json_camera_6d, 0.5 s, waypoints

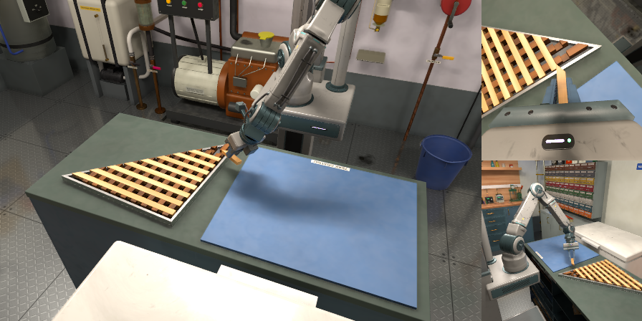R -25 -25 1159, -41 41 82, 78 -30 54, 18. Base. Camera 791, 0 -77 -63
{"arm": {"position": [-0.025, -0.025, 1.159], "rotation": [-0.467, -0.862, 0.196, 0.784, -0.302, 0.542], "gripper": 0.018}, "base": [0.000, 0.000, 0.000]}

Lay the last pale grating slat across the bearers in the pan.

{"arm": {"position": [-0.082, -0.059, 1.219], "rotation": [-0.704, -0.710, 0.006, 0.465, -0.455, 0.759], "gripper": 0.000}, "base": [0.000, 0.000, 0.000]}
